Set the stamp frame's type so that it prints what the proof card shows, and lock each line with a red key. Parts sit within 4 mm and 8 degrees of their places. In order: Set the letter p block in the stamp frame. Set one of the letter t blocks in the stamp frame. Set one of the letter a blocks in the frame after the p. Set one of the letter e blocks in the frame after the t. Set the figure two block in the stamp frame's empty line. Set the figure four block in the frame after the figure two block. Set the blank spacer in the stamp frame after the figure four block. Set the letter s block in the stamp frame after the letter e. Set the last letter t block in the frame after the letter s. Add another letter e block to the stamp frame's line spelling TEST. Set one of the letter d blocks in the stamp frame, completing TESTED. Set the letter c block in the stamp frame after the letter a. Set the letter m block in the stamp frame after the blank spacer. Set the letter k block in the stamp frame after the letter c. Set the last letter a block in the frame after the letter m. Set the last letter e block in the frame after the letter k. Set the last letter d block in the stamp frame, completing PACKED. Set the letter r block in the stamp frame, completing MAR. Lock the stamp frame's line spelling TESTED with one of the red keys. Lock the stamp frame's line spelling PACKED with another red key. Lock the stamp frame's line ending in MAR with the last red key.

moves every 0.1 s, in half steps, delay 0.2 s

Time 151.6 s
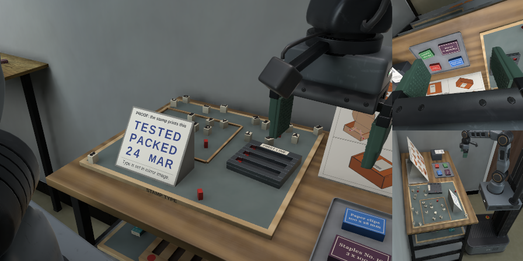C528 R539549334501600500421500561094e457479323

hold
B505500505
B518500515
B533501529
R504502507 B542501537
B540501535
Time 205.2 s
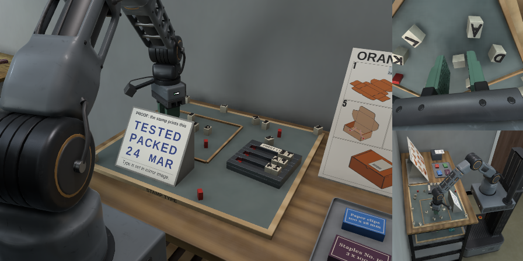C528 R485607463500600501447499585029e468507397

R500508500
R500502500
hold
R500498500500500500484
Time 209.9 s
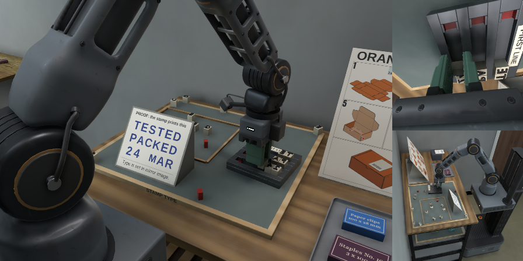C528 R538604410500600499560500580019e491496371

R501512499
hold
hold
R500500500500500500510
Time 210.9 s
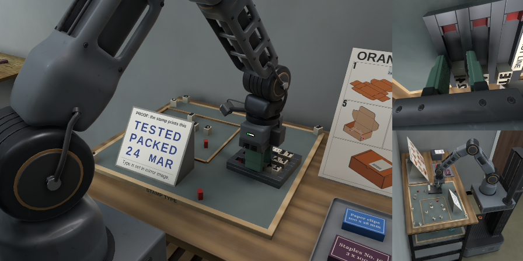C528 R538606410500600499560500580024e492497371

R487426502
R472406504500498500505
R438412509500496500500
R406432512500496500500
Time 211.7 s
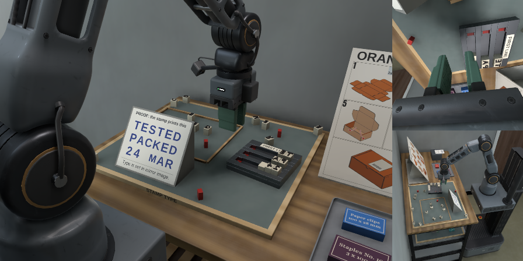C528 R516582413501600500557500582024e470483359

R373494516501494501500
R375498517501494501500
R375504517499494501500
R374508519499494501500
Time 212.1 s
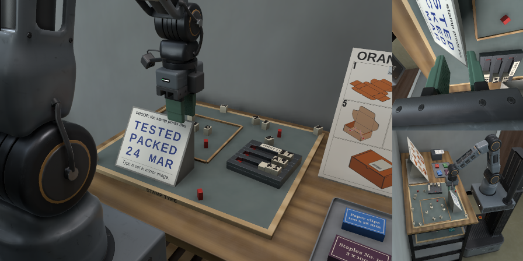C528 R489579417501600500553499585029e459480354

R374512519501494501500
R375516517501494501500
R379524515
R388534515500496503500
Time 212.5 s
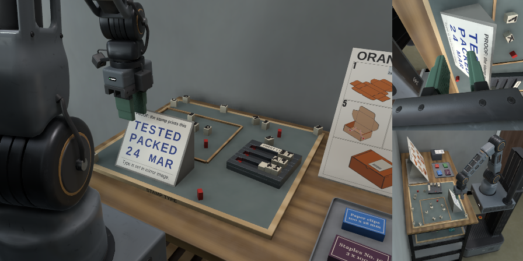C528 R462581421501600500549499587029e454480355

R414558512500496503500
R445576507
R475570504
R492550500
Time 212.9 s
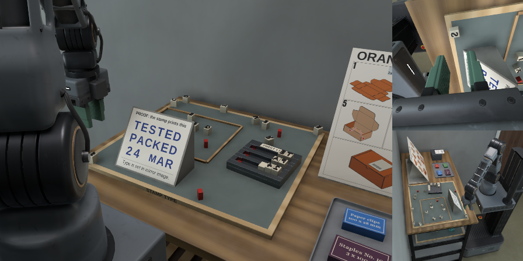C528 R441590423501600500546500589029e449483365

R499526499
R500510500
hold
hold
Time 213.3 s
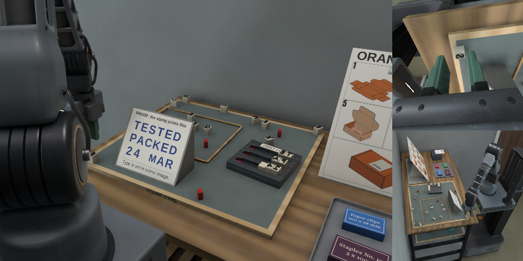C528 R439599424500600500546500589029e448485370

R500516503
R500532503
R500538503
R499534501
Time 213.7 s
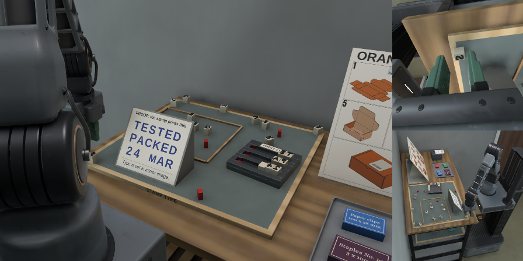C528 R439602424500600500546500589029e447486373

R500526500
R500518500
hold
hold
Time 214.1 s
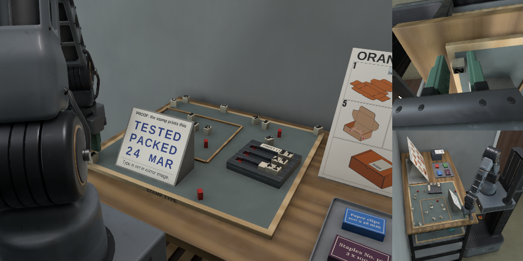C528 R439609424500600500547500589029e447489378

R500500500500500500484
hold
R500502500
hold
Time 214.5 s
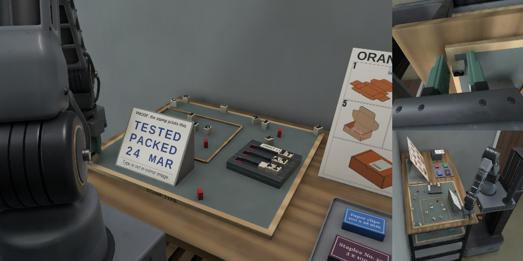C528 R439609424500600500547500589027e446489378

hold
hold
R500500500500500500493
R500500500500500500504
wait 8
R500480500
R500454500
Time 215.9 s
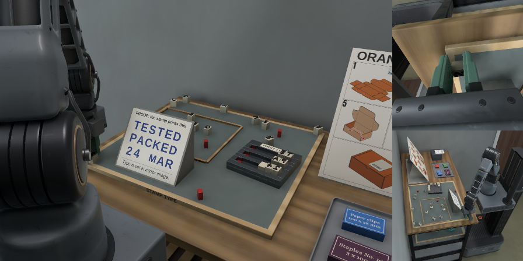C528 R439609424500600500547500589019e446489378

R503422500
R513398501
R538382502500502500500
R568382502
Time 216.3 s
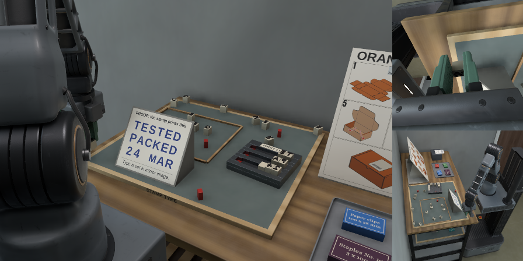C528 R440594424500600500546500589019e449483366

R595406502499504499500
R613438499499504499500
R622468502499506499500
R625488501
